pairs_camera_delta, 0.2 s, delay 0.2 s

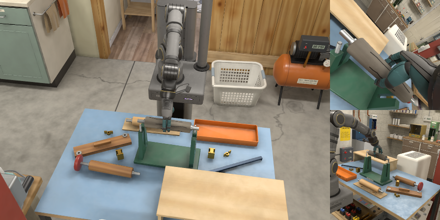R 12 63 1339, 0 73 68, -19 67 -72, 35, tips 13 15 104, 20 63 105, 5 63 105. Base. Camera 2024, 0 -73 -68

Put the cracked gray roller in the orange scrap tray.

position x=+57 y=-94 z=-48 rotation rx=+0.0 ry=-0.4 rz=-0.3 grip=-15 thumb thumb_x=+1 thumb_y=+18 thumb_z=-4 index index_x=-1 index_y=-10 index_z=-2 middle middle_x=+0 middle_y=-10 middle_z=-3 | base forward=+0 left=+0 turn_left=+0.0
